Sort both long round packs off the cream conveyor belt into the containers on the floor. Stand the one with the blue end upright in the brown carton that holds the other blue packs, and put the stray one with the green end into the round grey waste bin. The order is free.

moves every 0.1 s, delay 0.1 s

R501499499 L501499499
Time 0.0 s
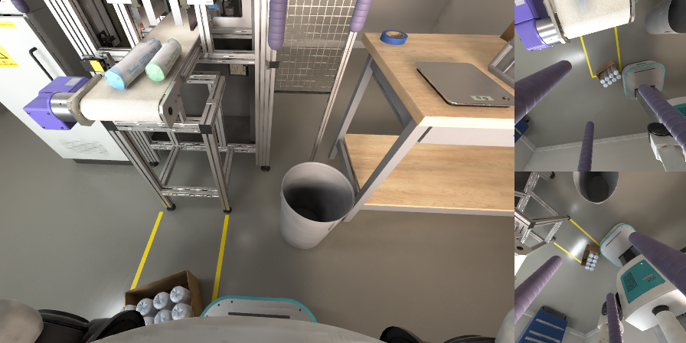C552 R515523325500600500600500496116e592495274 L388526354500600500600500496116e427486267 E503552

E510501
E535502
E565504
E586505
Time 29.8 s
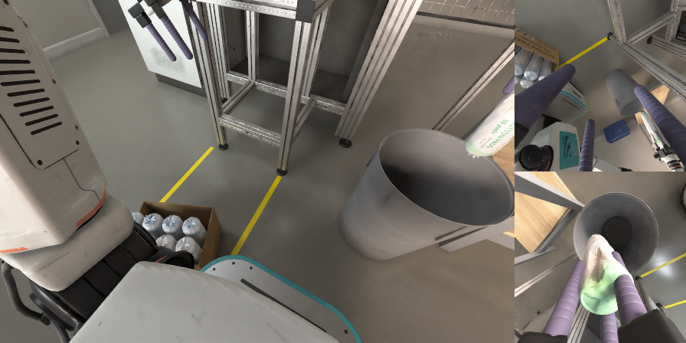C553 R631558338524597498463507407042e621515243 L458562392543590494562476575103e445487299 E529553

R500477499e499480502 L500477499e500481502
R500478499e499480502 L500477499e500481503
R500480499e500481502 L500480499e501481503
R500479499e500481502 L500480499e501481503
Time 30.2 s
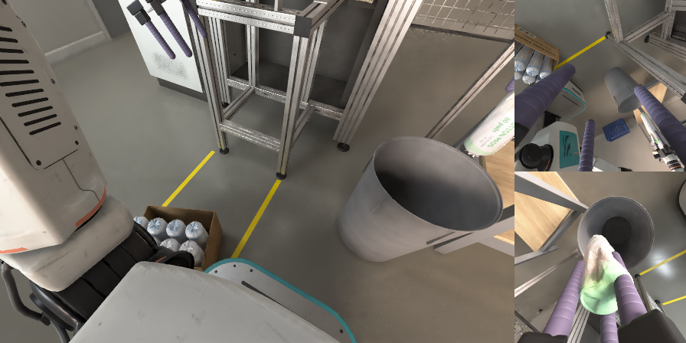C553 R631557338524597498463507407042e620514243 L457560392543590494562476575103e445487299 E529553

R500479499e500481502 L500479499e501481503
R500479499e500481502 L500479499e500481503
R500479499e500481502 L500479499e500481503
R500479499e499481503 L500478499e501481503
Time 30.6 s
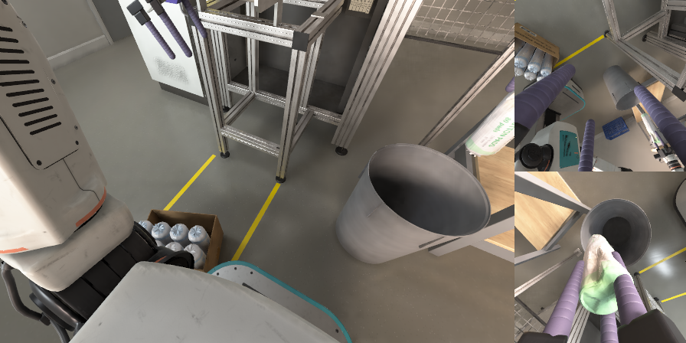C553 R631557338524597498463507407042e620514243 L457560392543590494562476575103e445487299 E529553

R500480499e500481502 L500479499e501481503
R500480499e500481502 L500480499e501481503
R500480499e500481503 L500480499e501481503
R500479499e499481503 L500479499e500481503
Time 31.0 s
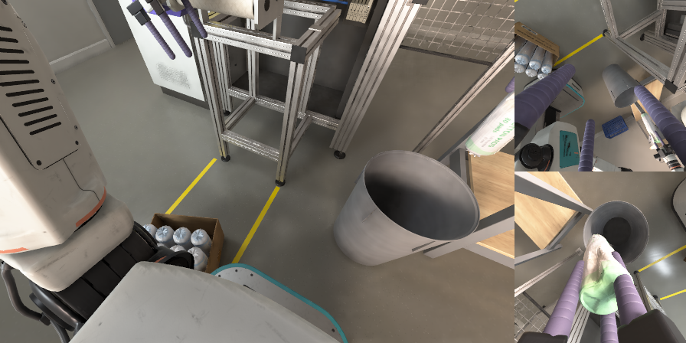C553 R631557338524597498463507407042e620514243 L457560392543590494562476575103e445487299 E529553

R499478499e499481503 L500479499e500481503
R499479499e500481502 L500479499e501481503
R500479499e500481502 L500479499e501481503
R501480499e500481502 L500480499e501481503
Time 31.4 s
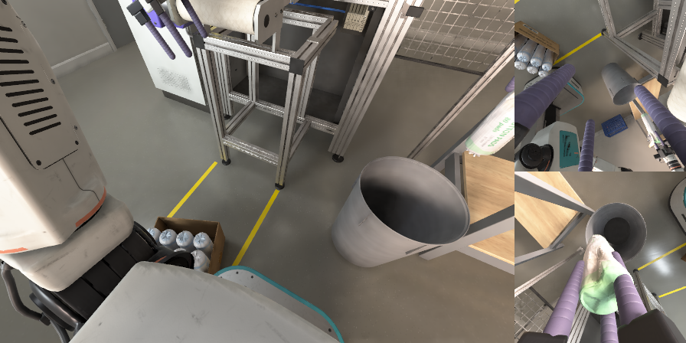C553 R631557338524597498463507407042e620514243 L457560392543590494562476575103e445487299 E529553

R500483499e501483502 L500483499e501481504
R500489499e502487502 L500488499e501485504
R500495499e501495502
hold
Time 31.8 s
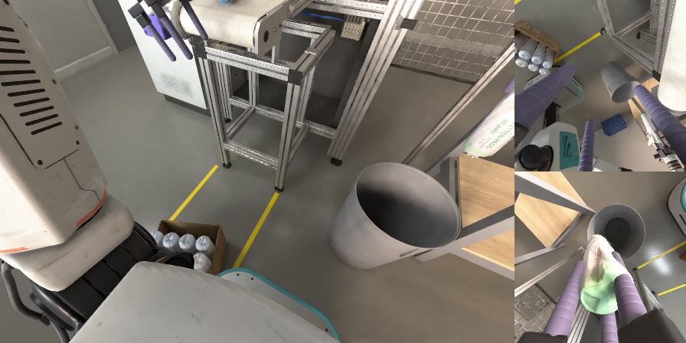C553 R631559338524597498463507407042e621515243 L457562392543590494562476575103e445487300 E529553

hold
hold
hold
hold
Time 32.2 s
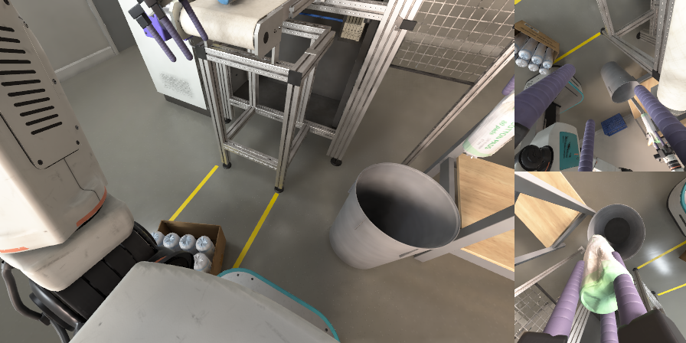C553 R631559338524597498463507407042e621515242 L457562392543590494562476575103e445487299 E529553

R500504499
R501510499
R502519499
R502527499
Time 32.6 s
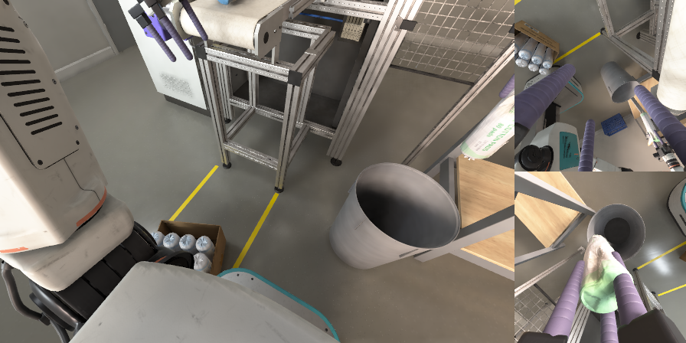C553 R631561338524597498463507407042e622516242 L457562392543590494562476575103e445487299 E529553

R502537499
R503545500
R504549500
R503550499500500500500
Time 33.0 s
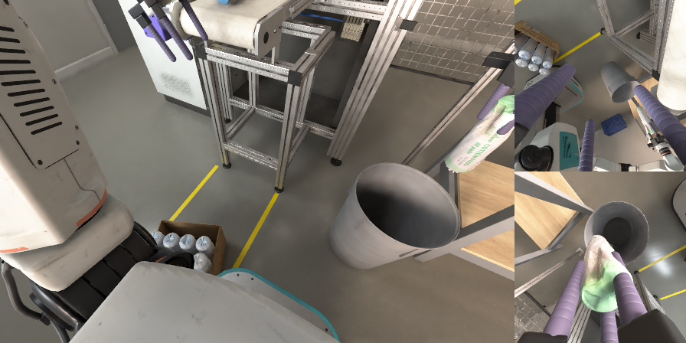C553 R632577338524597498463507407042e628523242 L457562392543590494562476575103e445487299 E529553

R502551499
R503551500500500500500
R503550500
R503550500500500500500
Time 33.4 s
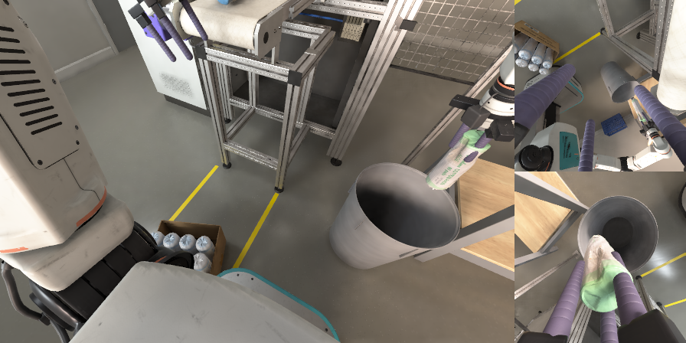C553 R634600338524597497463506407042e633533243 L457562392543590494562476575103e445487299 E529553

R503551500e509529507
R503551500
R504551500500500500500
R503550499
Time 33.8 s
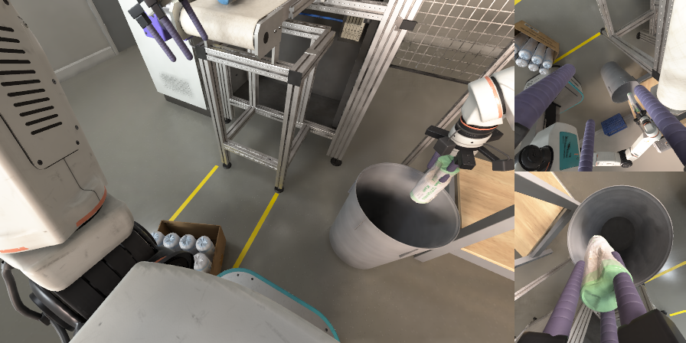C553 R635623339524597496463506407042e637545245 L457562392543590494562476575103e445487299 E529553

R503550500
R503550500
R503551500
R503551500
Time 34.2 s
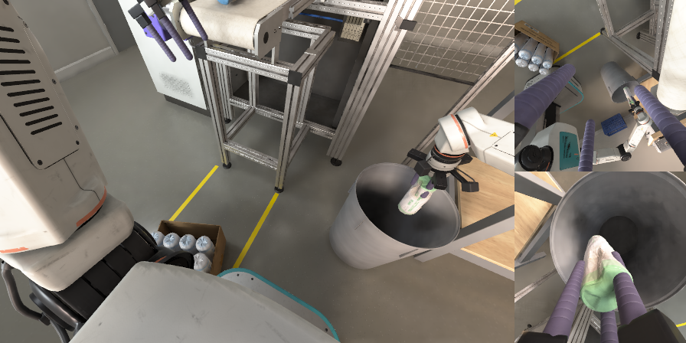C553 R637646339524597496463505407042e638556249 L457562392543590494562476575103e445487299 E529553

R503550500500500500500
R503551500e497532510
R503551500e496534509 Le501501504
R503551500
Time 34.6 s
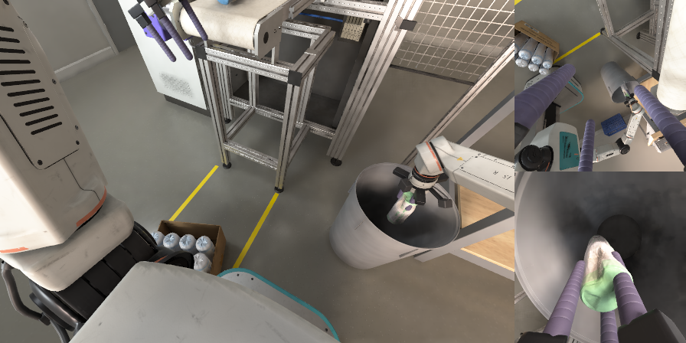C553 R638670339524597495463504407042e637568253 L457562392543590494562476575103e445487299 E529553

R504550501
R503550500
R503550500
R503550501
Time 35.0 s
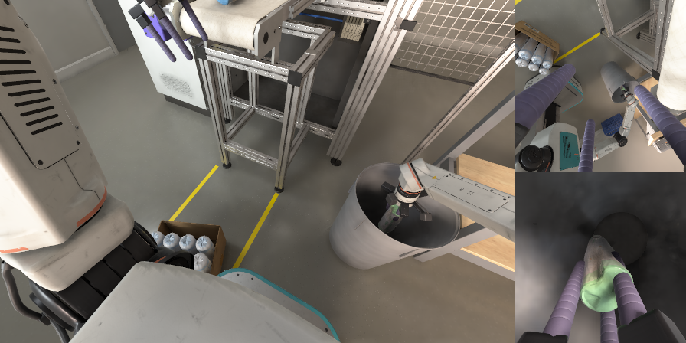C553 R639693339524597495463504407042e634582258 L457562392543590494562476575103e445487299 E529553

R503549501500500500500
R503547501
R502541501
R501535500
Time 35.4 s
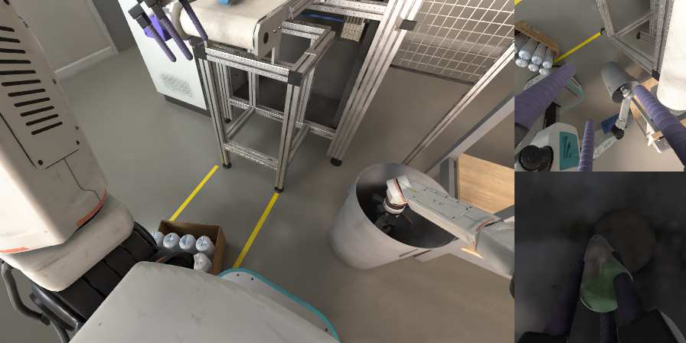C553 R641715340523597494463503407042e627597263 L457562392543590494562476575103e445487299 E529553

R501526500
R501519500
R501511501
R500506500
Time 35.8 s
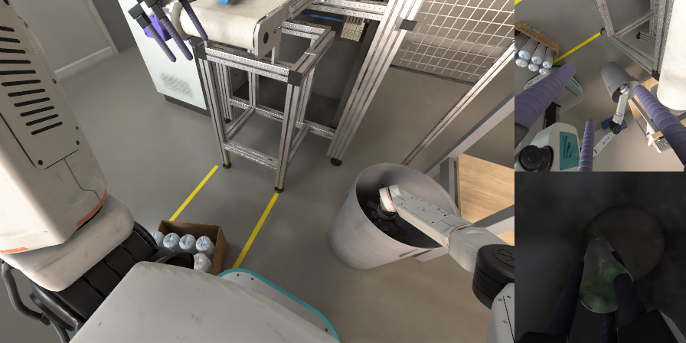C553 R641728340523597494463503407042e620607266 L457562392543590494562476575103e445487299 E529553

hold
hold
hold
R500499500500500500536
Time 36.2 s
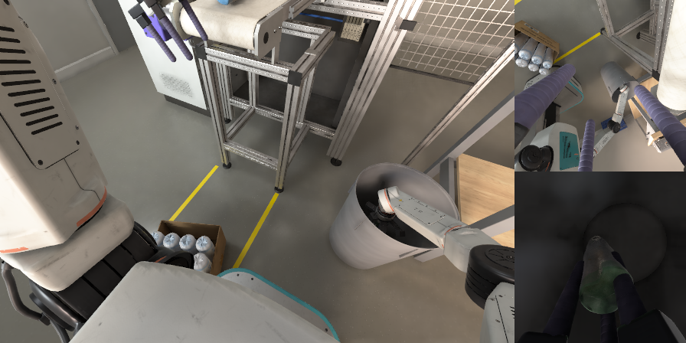C553 R641730340524597495463504407042e619608266 L457562392543590494562476575103e445487299 E529553

hold
hold
R500499499
hold
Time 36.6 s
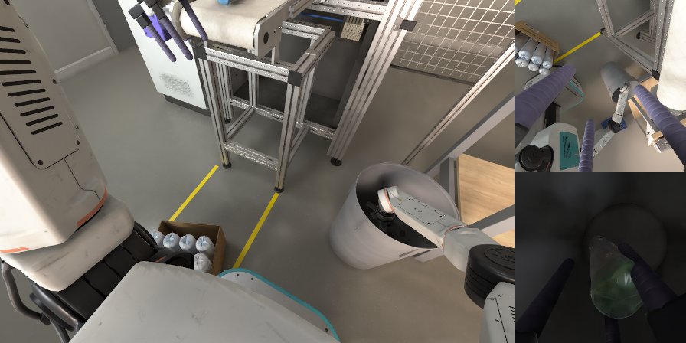C553 R641730340523597494463504407078e619608266 L457562392543590494562476575103e445487299 E529553

hold
hold
hold
R500497500 L500497499
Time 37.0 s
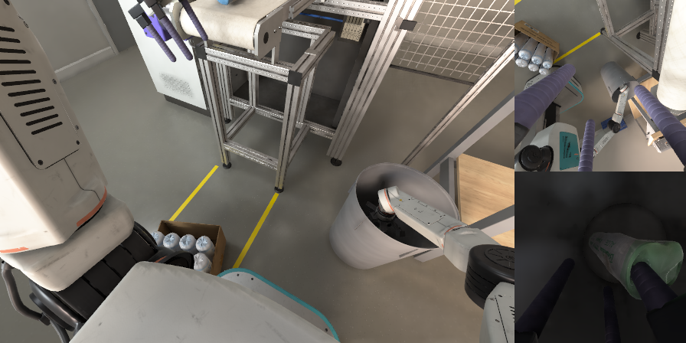C553 R641730340524597494463504407078e619608266 L457562392543590494562476575103e445487299 E529553

R500494500e498499499 L500493499e501496503
R500489499e498494499 L500489499e501490503
R500485499e498488500 L500485498e501486504
R500481499e498484501 L500481498e500484503
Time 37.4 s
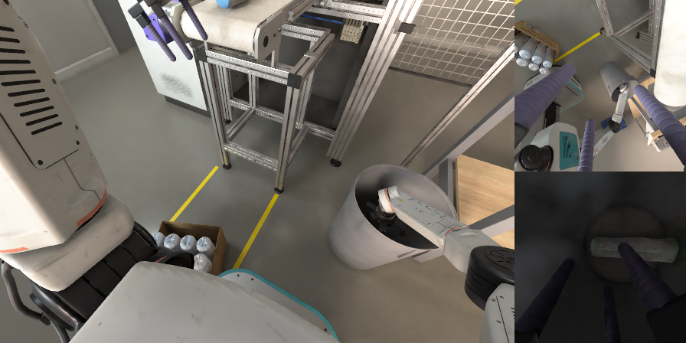C553 R641730340523597494463504407078e619609265 L457562392543590494562476575103e445488299 E529553

R500477499e500480501 L500477499e500482503
R500473499e501477500 L500473499e500481503
R499477500e499480501 L500476499e500481503
R500479500e498482501 L500478499e501482503
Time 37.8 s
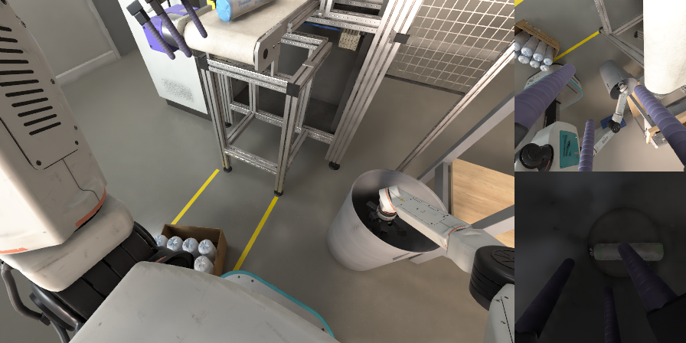C553 R641728340524597495463504407078e620608265 L457560392543590494562476575103e445488299 E529553

R500481499e498484501 L500481499e501482504
R500479500e498483501 L501480499e501482504
R500480500e497483501 L501481498e501482504
R500479500e498482501 L500480499e501482503
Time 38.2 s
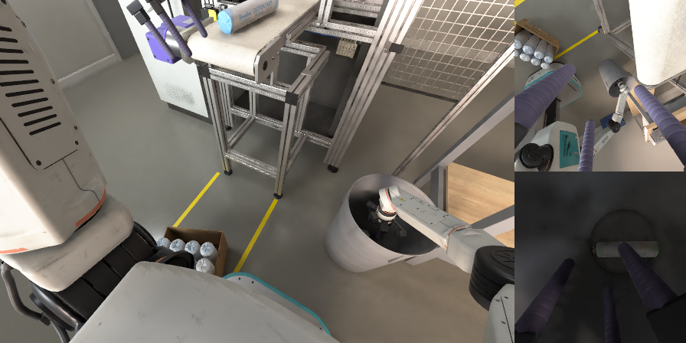C553 R641728340524597494463504407078e620608265 L458560392543590494562476575103e445488299 E529553

R499480499e498482501 L500480499e500482504
R500480499e497483501 L500480499e500482504
R500481499e497483501 L500480498e501481504
R500479499e498482501 L500479498e501481503
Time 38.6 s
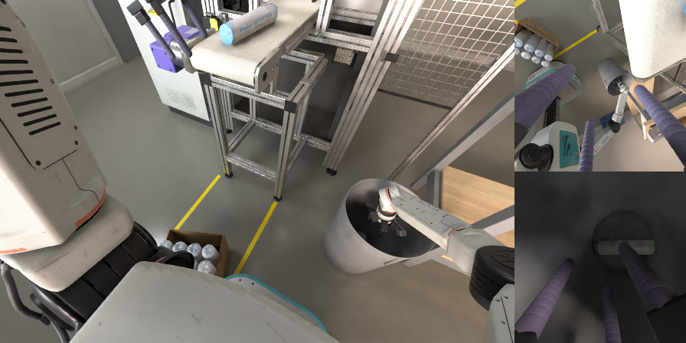C553 R642728340524597494463504407078e620608265 L457560392543590494562476575103e445488299 E529553

R500479499e498482501 L500479499e501481504
R500478500e498481501 L500478499e501481504
R499479500e497482502 L500479499e501481504
R500479499e498482501 L500478499e501481504
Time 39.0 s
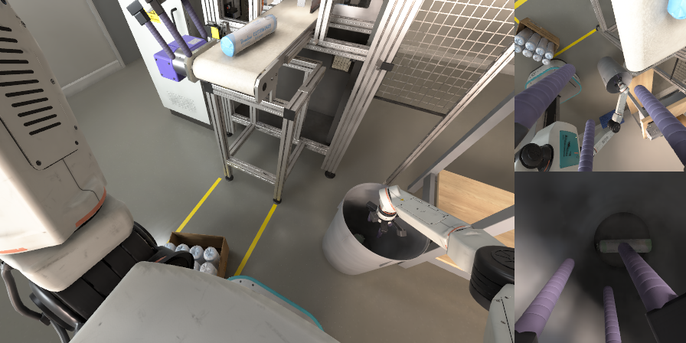C553 R641728340524597495463504407078e620608265 L457560391543590494562476575103e445488299 E529553

R500480499e497483501 L500479499e501481504
R500479499e497482501 L500479498e501481504
R500479499e498481502 L500480498e500481504
R500479499e498482501 L500479499e500482504
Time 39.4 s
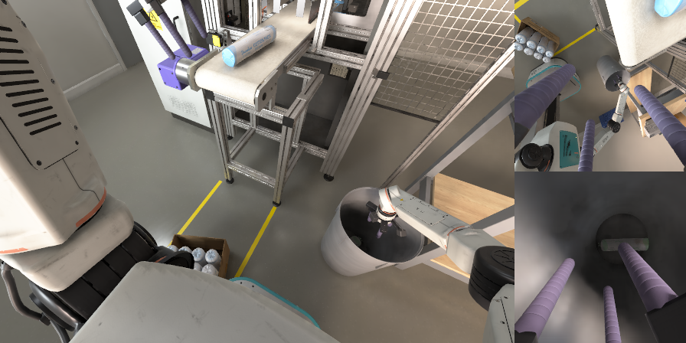C553 R641729340524597494463504407078e620609265 L457561391543590494562476575103e445488299 E529553

R499479500e498482501 L500479499e501482504
R500480499e497483501 L500480498e501482504
R500479499e497482501 L500479498e501481504
R500478499e498481501 L500478499e501481504
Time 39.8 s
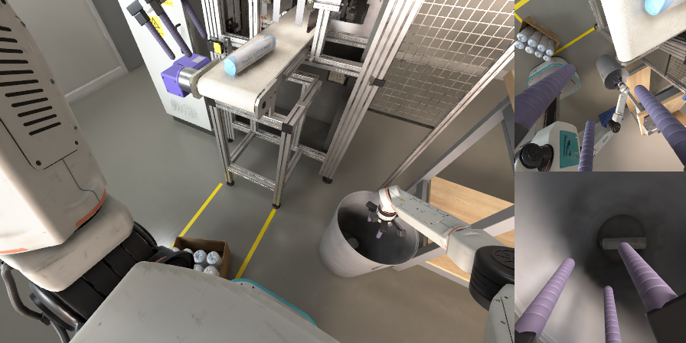C553 R641729340524597494463504407078e620608265 L457561391543590494562476575103e445488299 E529553

R500479500e497482502 L500479499e501482504
R500481499e496484502 L500481499e501482504
R500484499e494486502 L500484499e501482505
R500489499e494490502 L500489498e502485505
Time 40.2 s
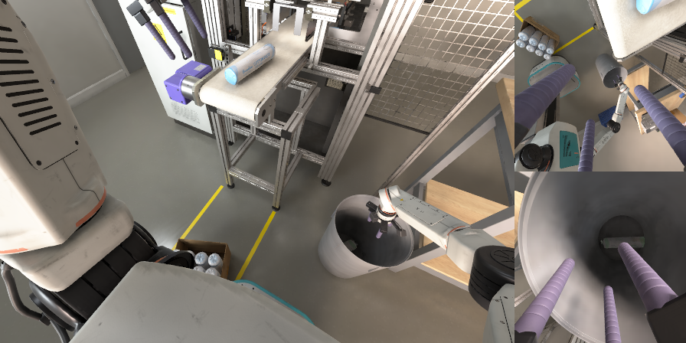C553 R642729340524597494463504407078e620609265 L457561392543590494562476575103e445488299 E529553

R499494499e495496502 L500493498e501493504
hold
hold
hold
hold
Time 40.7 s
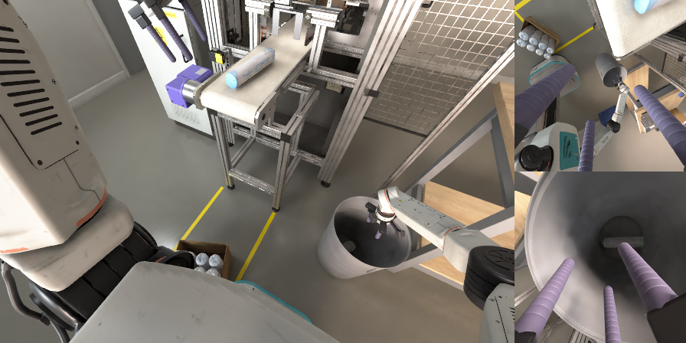C553 R641730340523597494463504407078e619609265 L457562391543590494562476575103e445487299 E529553

hold
R499494498 L501500502500501501500
R498489497 L503503506501502502500
R498483495 L505506512502502504500
R497477493 L508509517502503505500
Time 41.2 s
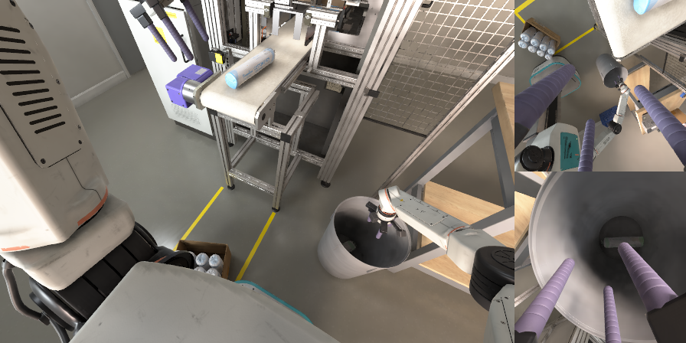C553 R641728339524597495463504407078e621607264 L458563393541591494563476574103e446488300 E529553

R495469489 L510513523503505507500
R492464486 L511516529504506508500
R489461481 L513518535505507509500
R486459477 L515519538506507510500
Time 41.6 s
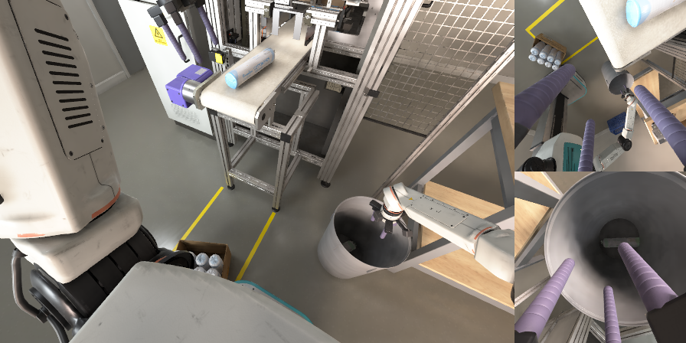C553 R639716335524597495463505407078e630596259 L462569404532595494570480568103e452492310 E529553

R484460473 L516520539506507510500
R483463471 L516519539507507509500e526528532
R482467471 L516519540507507509500
R483471473e511485479 L517519541508507508500
